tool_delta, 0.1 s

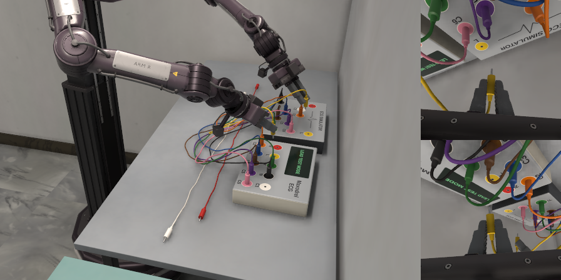R 168 596 1002, 71 65 27, -48 16 86, 12. L 293 590 1163, 56 71 -42, 72 -17 68, 11. Base. Camera 751, 0 54 84, 100 0 0

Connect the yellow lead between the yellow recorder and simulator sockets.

R506496518495499515489 L494494533511498490489 B500500500
